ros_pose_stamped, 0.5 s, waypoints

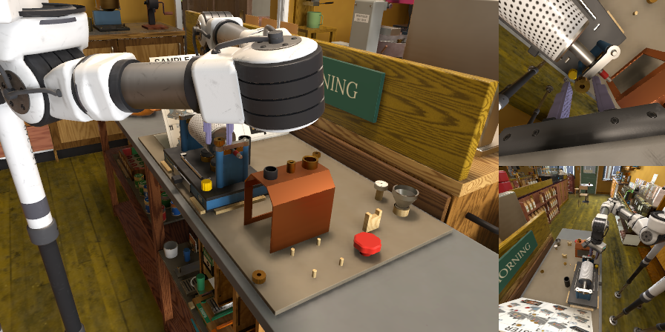R 514 144 175, 1 0 -100, 96 -29 1, 34. Base. Camera 395 -601 494, 22 86 -46, 97 -24 2
pose: {position: {x: 0.5145, y: 0.1438, z: 0.1750}, orientation: {x: 0.804, y: 0.594, z: 0.001, w: 0.003}}
gripper: {position: 0.0341}
base: {forward: 0.0000, left: 0.0000, turn_left: 0.000}

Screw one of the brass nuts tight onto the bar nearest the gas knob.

pose: {position: {x: 0.5143, y: 0.1439, z: 0.1746}, orientation: {x: 0.322, y: 0.947, z: 0.000, w: 0.003}}
base: {forward: -0.0001, left: 0.0000, turn_left: 0.000}
